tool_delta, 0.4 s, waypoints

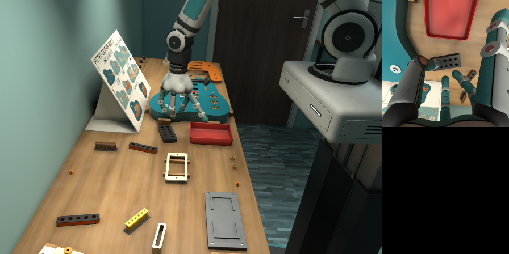R -16 502 1000, -1 100 2, -74 1 -67, 31, tips 0 -24 147, 110 -36 132, 13 19 147, -13 19 147, -111 -36 131. Base. Camera 600, 4 49 87, 100 -7 0

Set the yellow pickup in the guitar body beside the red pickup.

R573593497499501550499t500500500i503499496m500500500r500500500l498499498 B500500500
